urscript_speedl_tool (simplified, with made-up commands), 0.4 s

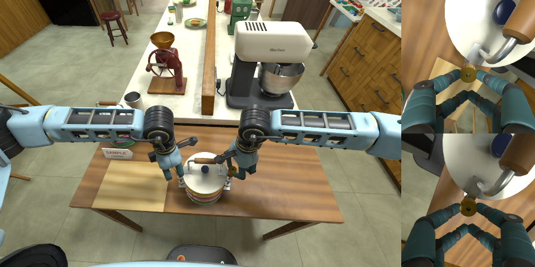R 121 515 251, 0 100 0, -41 0 91, 19, tips 19 -17 130, 19 18 131, -19 6 127, -19 -6 127. L -93 515 245, 0 100 -1, 41 0 -91, 19, tips 18 18 130, 19 -17 131, -19 -5 127, -19 5 126. Base. Head 4 53. Camera 683, 0 80 60, 100 0 0

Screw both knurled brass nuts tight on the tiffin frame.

right: speedl(in_tool([0.016, -0.036, 0.000, 0.01, 0.00, 2.20]), a=5)
right: rq_move(245)
right: set_thumb([0.000, -0.006, 0.002])
right: set_index([0.000, 0.009, 0.005])
right: set_middle([0.000, 0.009, 0.004])
right: set_ring([0.000, -0.009, 0.004])
left: speedl(in_tool([0.018, -0.035, 0.000, 0.01, -0.01, 2.20]), a=5)
left: rq_move(246)
left: set_thumb([0.000, 0.005, 0.005])
left: set_index([0.000, -0.010, 0.008])
left: set_middle([0.000, -0.010, 0.008])
left: set_ring([0.000, 0.008, 0.008])
set_base([0.000, 0.000, 0.000])
set_head([0.00, 0.00])
